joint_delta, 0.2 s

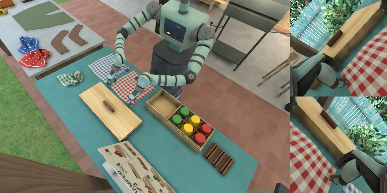R joints 61 34 -52 78 51 -80 80, 636 -130 809, 3 0 -100, 100 -4 3, 29, tips 12 18 105, 18 60 106, 3 60 105. L joints 62 29 -51 73 50 -76 73, 646 97 808, 3 0 -100, -100 4 -3, 28, tips 12 -19 105, 18 -60 105, 4 -60 105. Torso joints 220. Base. Camera 999 469 1646, -45 -33 -83, -67 74 7

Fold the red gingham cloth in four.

R494495496491487514498499t500500500i500500500m500500500 L496494496489488514498501t500500499i500500500m500500500 B500500500
